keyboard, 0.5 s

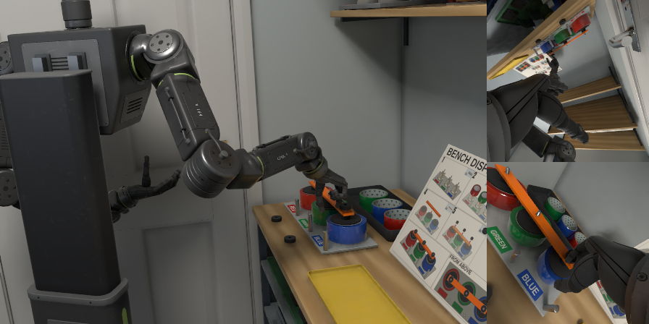R 192 500 1326, 0 100 0, 88 0 48, 25, tips 12 12 105, 13 61 105, 5 37 62, -8 34 56, -18 33 50. L -257 402 1471, 46 -88 16, -88 -41 25, 81, tips 13 10 103, 18 -89 104, 3 -90 105, -11 -90 102, -24 -88 86. Base. Camera 607, -2 27 96, 100 7 0

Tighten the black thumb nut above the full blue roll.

R> d8 w9 z8 index -1 6 -1 L> w1
